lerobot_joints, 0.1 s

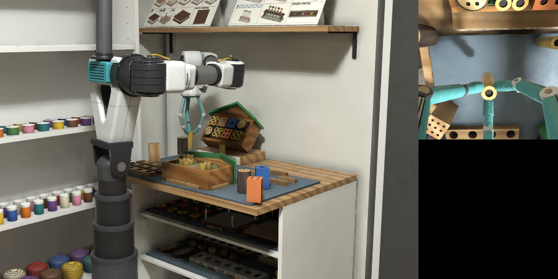R joints 90 -7 -83 66 -94 96 4, 486 224 977, -1 0 -100, -36 -93 0, 17, tips 0 -13 199, 13 8 200, -14 8 199. Torso joints 356. Base. Camera -899 -1743 1370, 59 79 -18, 80 -60 0
{"j1.pos": 90.3, "j2.pos": -6.8, "j3.pos": -83.3, "j4.pos": 65.9, "j5.pos": -94.2, "j6.pos": 95.6, "j7.pos": 3.8, "grip.pos": 10, "thumb_x.pos": 0.0, "thumb_y.pos": -13.4, "thumb_z.pos": 198.6, "index_x.pos": 13.1, "index_y.pos": 7.8, "index_z.pos": 199.6, "middle_x.pos": -13.6, "middle_y.pos": 7.8, "middle_z.pos": 199.2, "t1.pos": 355.8, "forward.pos": 0.0, "left.pos": 0.0, "turn_left.pos": 0.0}

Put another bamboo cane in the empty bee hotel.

{"j1.pos": 92.6, "j2.pos": 1.0, "j3.pos": -80.6, "j4.pos": 78.7, "j5.pos": -90.9, "j6.pos": 99.3, "j7.pos": 12.0, "grip.pos": 1, "thumb_x.pos": 0.0, "thumb_y.pos": -3.0, "thumb_z.pos": 196.0, "index_x.pos": -1.1, "index_y.pos": 0.0, "index_z.pos": 194.2, "middle_x.pos": 0.5, "middle_y.pos": -0.7, "middle_z.pos": 194.0, "t1.pos": 355.8, "forward.pos": 0.0, "left.pos": 0.1, "turn_left.pos": 0.0}
